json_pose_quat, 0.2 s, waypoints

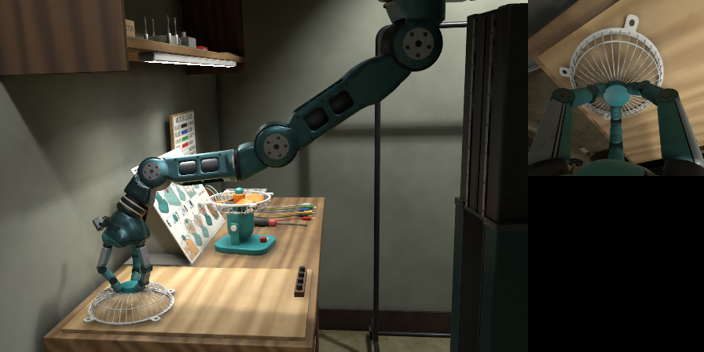R 684 40 66, 0 1 -100, -90 -43 0, 35, tips 0 -26 152, 23 13 152, -21 12 152. Base. Camera 383 1102 495, 1 -98 -19, -100 0 -3
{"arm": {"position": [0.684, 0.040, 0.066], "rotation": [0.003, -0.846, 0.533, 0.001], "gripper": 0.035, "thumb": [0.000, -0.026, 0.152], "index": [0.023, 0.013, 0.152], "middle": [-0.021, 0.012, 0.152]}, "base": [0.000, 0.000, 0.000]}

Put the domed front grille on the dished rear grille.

{"arm": {"position": [0.684, 0.040, 0.063], "rotation": [0.002, -0.846, 0.533, 0.002], "gripper": 0.020, "thumb": [0.000, -0.012, 0.147], "index": [0.008, 0.004, 0.145], "middle": [-0.005, 0.003, 0.144]}}
